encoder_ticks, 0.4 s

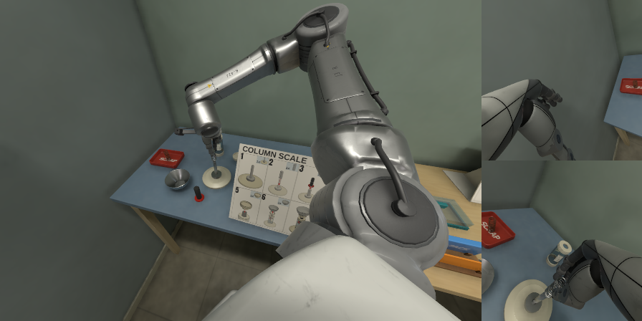R joints 103 68 -108 114 -115 74 -69, 586 -284 178, 1 0 -100, 79 -62 0, 13, tips 16 35 135, 26 63 137, 7 64 135, -11 46 60. L joints 89 64 -47 112 77 -99 65, 642 206 473, 0 0 -100, -100 0 0, 104, tips 9 10 133, 25 -112 135, 6 -113 135, -11 -113 131. Torso joints 760. Base. Head -39 44. Camera 120 -52 612, 55 -46 -70, -64 -77 0
3221,2824,821,3340,736,2887,1260,13,16,35,135,26,63,137,7,64,135,-11,46,60,3056,2771,1509,3326,2926,926,2785,104,9,10,133,25,-112,135,6,-113,135,-11,-113,131,760,0,0,2048,1599,2549

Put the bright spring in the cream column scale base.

3183,2802,816,3335,698,2876,1294,0,15,51,130,24,53,133,7,58,133,-11,45,61,3056,2770,1509,3326,2926,926,2785,104,9,10,133,25,-112,135,6,-113,135,-11,-113,131,760,0,0,2048,1599,2549
